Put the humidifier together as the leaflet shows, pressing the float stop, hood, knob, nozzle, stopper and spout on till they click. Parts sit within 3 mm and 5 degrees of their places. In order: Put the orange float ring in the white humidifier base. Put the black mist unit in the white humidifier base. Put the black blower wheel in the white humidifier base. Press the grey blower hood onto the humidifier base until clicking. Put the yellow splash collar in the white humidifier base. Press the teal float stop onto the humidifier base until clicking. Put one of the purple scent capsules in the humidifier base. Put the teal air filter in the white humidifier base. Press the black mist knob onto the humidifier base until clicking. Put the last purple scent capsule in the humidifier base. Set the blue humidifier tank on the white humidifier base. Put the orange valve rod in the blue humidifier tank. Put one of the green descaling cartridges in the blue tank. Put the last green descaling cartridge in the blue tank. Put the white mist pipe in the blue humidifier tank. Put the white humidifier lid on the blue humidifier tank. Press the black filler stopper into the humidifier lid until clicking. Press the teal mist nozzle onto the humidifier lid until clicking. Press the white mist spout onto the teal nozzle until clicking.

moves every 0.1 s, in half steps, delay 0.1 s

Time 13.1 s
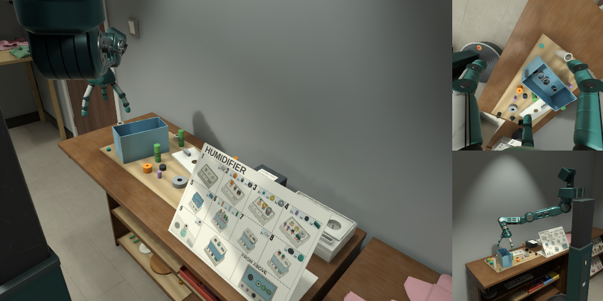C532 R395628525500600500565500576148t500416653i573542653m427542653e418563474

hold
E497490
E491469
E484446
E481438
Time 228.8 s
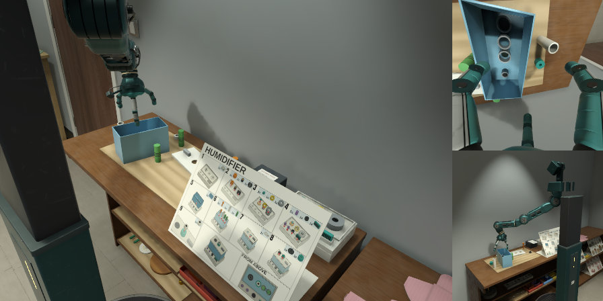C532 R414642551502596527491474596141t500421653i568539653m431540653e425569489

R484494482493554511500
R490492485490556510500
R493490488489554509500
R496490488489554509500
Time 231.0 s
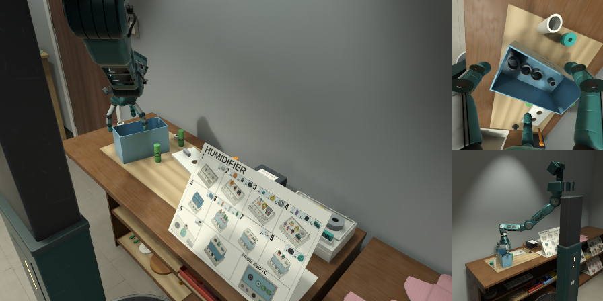C532 R412651536507600505583491555133t500425653i565537653m435538653e431586478

R500530500t500502500i497498500m504498500
R500524500t500502500i497498500
R500518500t500502500i497498500m503498500
Rt500503500i497498500m504498500
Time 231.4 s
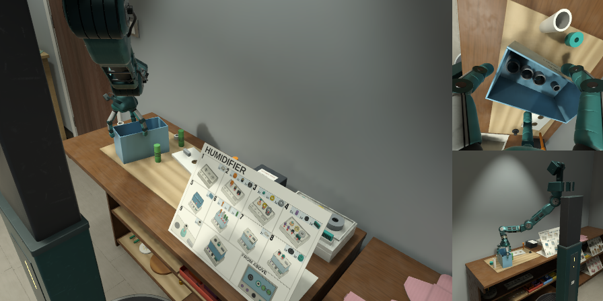C532 R412657536507600505583491555126t500428653i561535653m438536653e431585479

Rt500503500i497498500
Rt500503500i497498500m504498500
R500500500t500503500i497498500m504498500
Rt500503500i497498500m504498500
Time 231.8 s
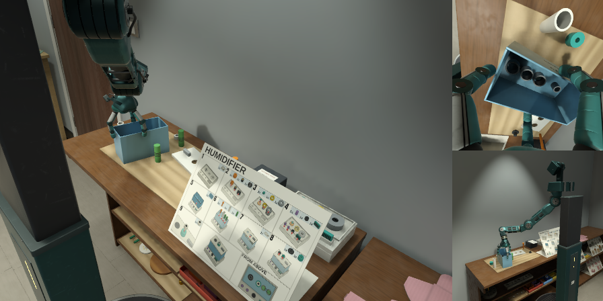C532 R412657536507600505583491555118t500432653i558533653m442533653e431585479

Rt500503500i496498500m499500500
Rt500503500i501500500
Rt500505501i492495501m509495501
Rt500512501i482490500m520488500
Rt500519500i474485498m527485498
hold
Ri475486499
hold
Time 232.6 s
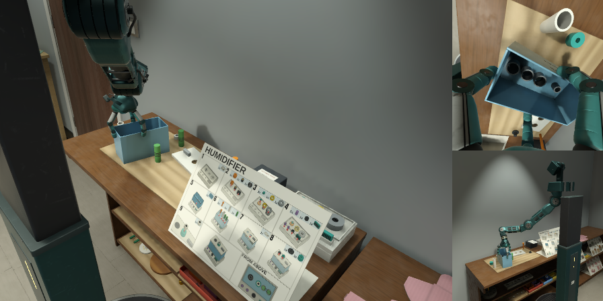C532 R412657536507600505583492555111t500436653i555532653m445532653e431584479

R500490500e500490500
R500472500e499474498
R500456500e499460498
R500450500502498499500e499456498
R502456499e500458500
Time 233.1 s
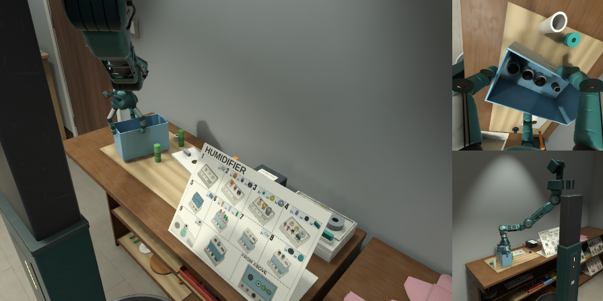C532 R412651536507600505583492555111t500436653i555532653m445532653e431577479

R499470498e500470500
hold
hold
R501498502
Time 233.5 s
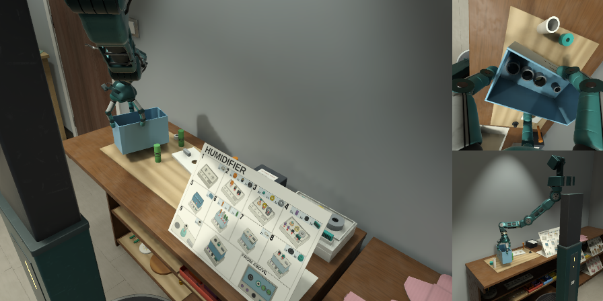C532 R412646536507600505583491555111t500436653i555532653m445532653e431573479

hold
hold
R504492502502490499500
R508488507503478500500
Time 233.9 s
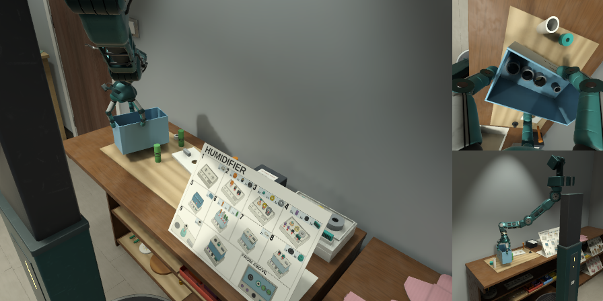C532 R412646536507600505582491556111t500436653i555532653m445532653e431573479

R511484514506464501500
R515482519506454501500
R519478521507448499500
R520478522507446499500
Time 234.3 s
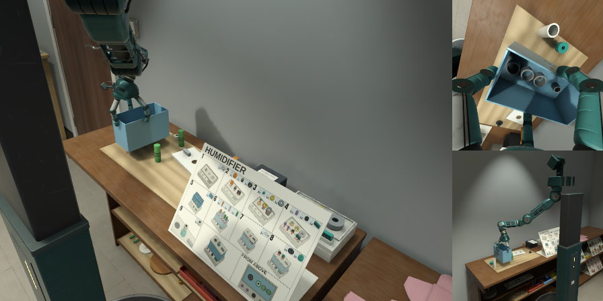C532 R415643540504599511563489577111t500436653i555532653m445532653e432567484

R519480521508446497500
R519478521509444495500m526487499
R519480521511444494500m526487499
R519482521512446493500m526487499
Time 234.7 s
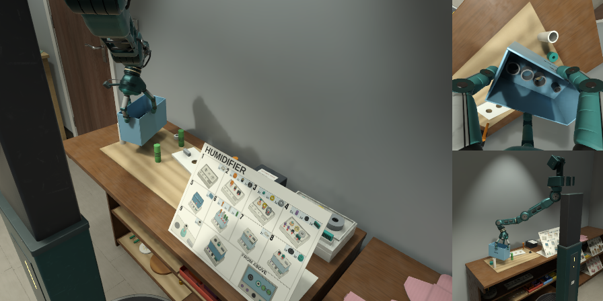C532 R419639544500599517526483595111t500436653i555532653m445532653e431561488

R517486522511446491500m526487499
R518488519510446490500m526487499
R521486517509446488500m526487499
R526488513507446487500m526487499
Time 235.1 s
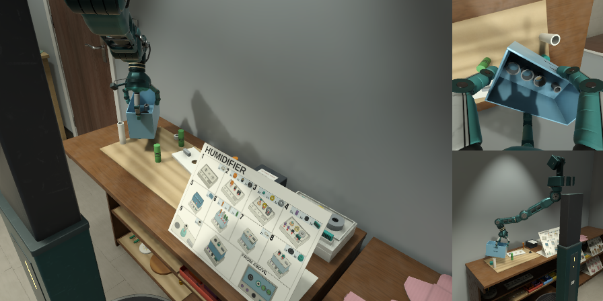C532 R423636549497597524485476596111t500436653i555532653m445532653e430561488

R531486511503446488500m526487499
R536484507500444487500m526487499
R539480505499444488500m526487499
R543482497496446488500m526487499
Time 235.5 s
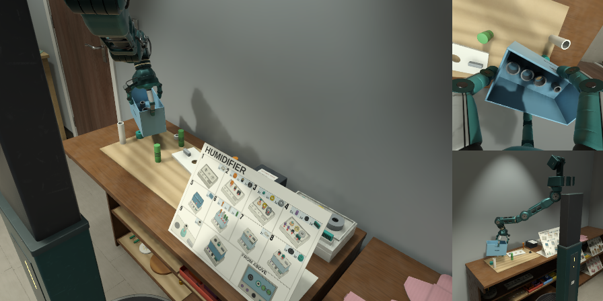C532 R430633551496597523446478581111t500436653i555532653m445532653e431563487

R560482486493448488500m526487499
R580488473489450489500m526487499
R593488460488454491500m526487499
R598486451488460494500m526487499
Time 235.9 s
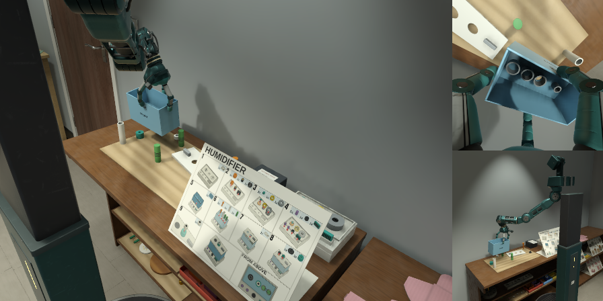C532 R444630547496599515418489555111t500436653i555532653m445532653e437571481

R597486442491464495500m526487499
R591486438493464495500m526487499
R588484434493466495500m526487499
R586482432496468495500m526487499
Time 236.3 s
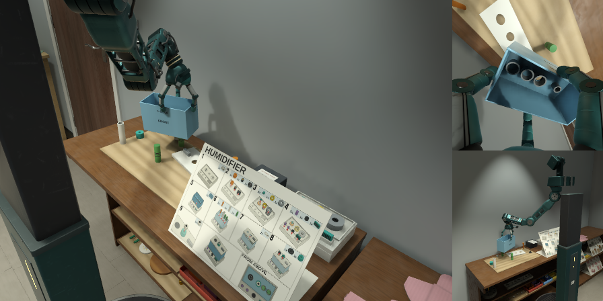C532 R465627534497600507405495531111t500436653i555532653m445532653e445582470

R586484432498472497500i475485499m526488499
R586486432496474498500m526488499
R586486432496476498500m526488499
R585486430496478498500m526488499
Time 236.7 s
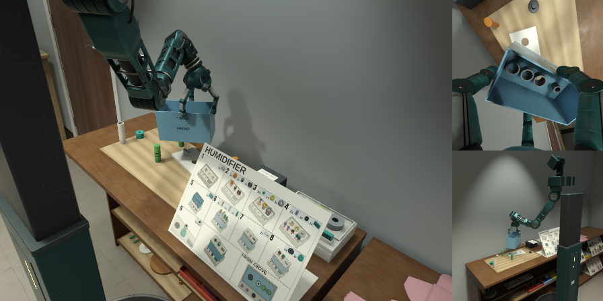C532 R484624520498600504401497511111t500436653i555532653m445532653e452589458

R585486430496482498500m526488499
R585486430497484500500m526488499
R586486428496486501500m526488499
R584486429496490501500m526488499
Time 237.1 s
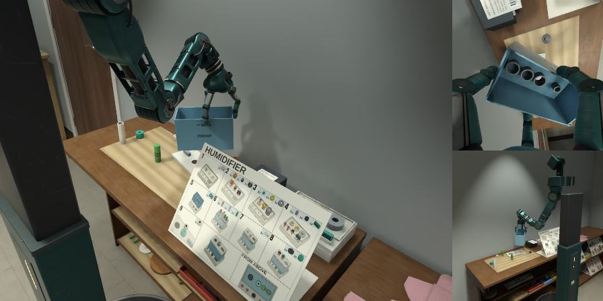C532 R502622504498600501400498497111t500436653i555532653m444532653e459592450

R585486430497492500500m526488499
R585486430497496500500m526488498
R585484430m527488498
R588484431498504501500m527488499
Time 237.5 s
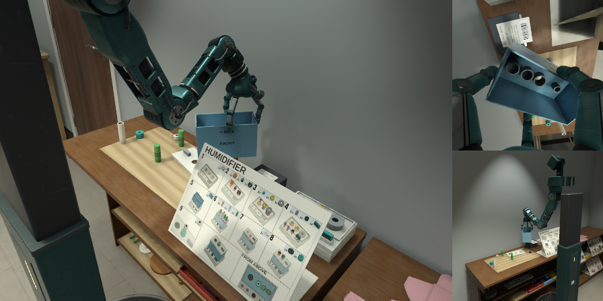C532 R520619489498600498400498492111t500436653i555532653m445532653e467592444

R588486431497508502500m527488499
R586486432497512502500m527488499
R588484434500518503500m527488498
R588484434501522502500m527488498
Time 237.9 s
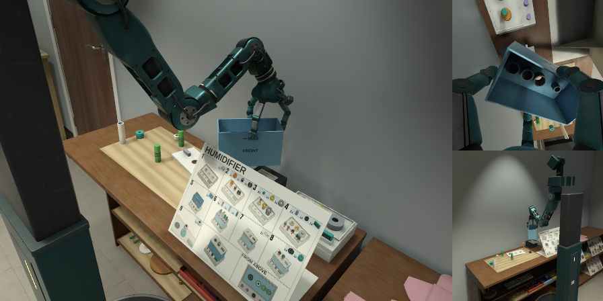C532 R539616474496600497400496499111t500436653i555532653m445532653e478588441

R586484432500526500500m527488498
R586486432500532500500m527488499
R586484432501536502500m527488499
R585484430501538502500m527488498
